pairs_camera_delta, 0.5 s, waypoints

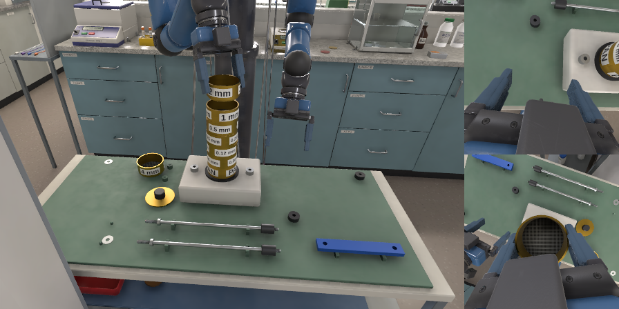R -20 -156 667, 17 97 19, -89 23 -38, 75. L 152 -28 814, -13 99 -1, -98 -12 14, 94. Base. Camera 547, 2 -83 -56

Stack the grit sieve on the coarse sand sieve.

R: position x=-1 y=+22 z=+15 grip=-10 | L: position x=+0 y=+0 z=+0 | base forward=+0 left=+0 turn_left=+0.0
